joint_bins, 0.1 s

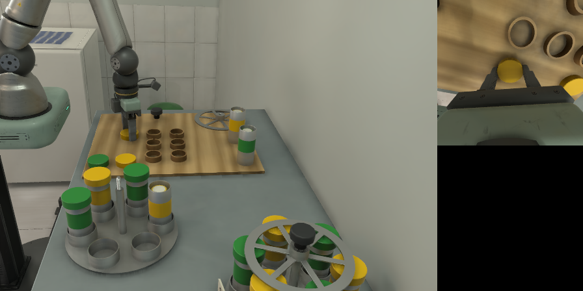R joints -8 23 -25 138 25 23 -59, 363 -85 874, 0 0 -100, 35 -93 0, 54. Torso joints 529. Base. Camera 469 -1188 1414, 14 87 -47, 99 -13 5

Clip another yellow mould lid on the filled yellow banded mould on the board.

123 124 123 126 123 133 133 102 128 128 128 128
